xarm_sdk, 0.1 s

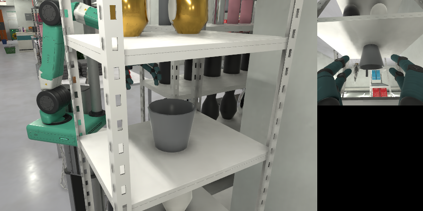R 167 489 165, 51 49 -70, -69 72 0, 98, tips 18 -57 147, 18 57 146, -18 56 147, -18 -56 147. Camera 999 774 396, -90 -25 -35, -26 96 0
arm.set_servo_cartesian([167.2, 489.1, 165.4, 179.8, 45.2, -136.5])
arm.set_gripper_position(660)
arm.move_thumb(18.3, -56.8, 146.9)
arm.move_index(18.4, 57.1, 146.4)
arm.move_middle(-18.4, 56.2, 146.9)
arm.move_ring(-18.4, -56.2, 146.9)

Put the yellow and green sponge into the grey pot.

finish()
